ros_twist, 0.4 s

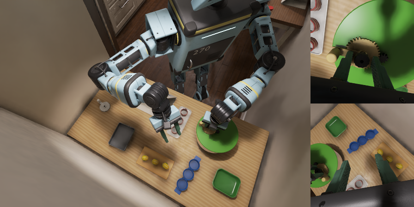R 466 -370 349, 55 9 -83, 16 -99 -1, 50. L 450 -140 157, 0 0 -100, 70 71 0, 37. Base. Camera 617 -449 1047, -41 8 -91, 34 94 -7

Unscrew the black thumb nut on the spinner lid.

right_twist: {linear: {x: 0.000, y: 0.000, z: 0.000}, angular: {x: 0.00, y: 0.00, z: 0.00}}
right_gripper: {position: 0.050}
left_twist: {linear: {x: -0.001, y: 0.000, z: 0.000}, angular: {x: 0.00, y: 0.00, z: -0.01}}
left_gripper: {position: 0.000}
cmd_vel: {linear: {x: 0.000, y: 0.000}, angular: {z: 0.000}}
